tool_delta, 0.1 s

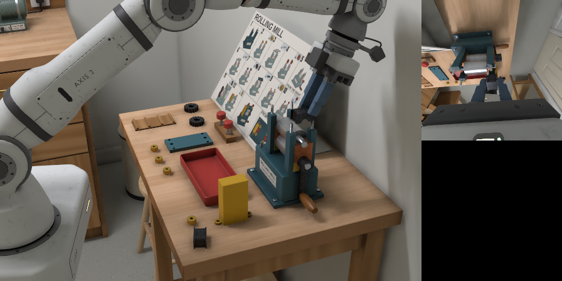R 190 469 959, -40 91 -14, 32 0 -95, 26. Base. Camera 1551, -1 49 87, 100 3 0

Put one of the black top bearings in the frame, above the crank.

R503500505500499500474 B500500500
